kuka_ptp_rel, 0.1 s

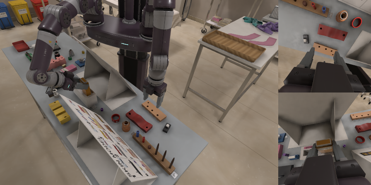R joints -9 74 7 52 -154 -93 23, 430 -34 1027, -72 33 -61, 41 91 0, 49. L joints 24 34 18 110 1 18 -42, 387 333 1025, 0 0 -100, -29 -96 0, 66. Torso joints 869. Base. Camera 934 456 1611, -68 -24 -69, -38 92 6

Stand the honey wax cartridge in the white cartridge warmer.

R: PTP_REL {A1 -0.01, A2 1.18, A3 -0.09, A4 -0.88, A5 0.00, A6 0.19, A7 -0.08}
R: GRIP(39.4)
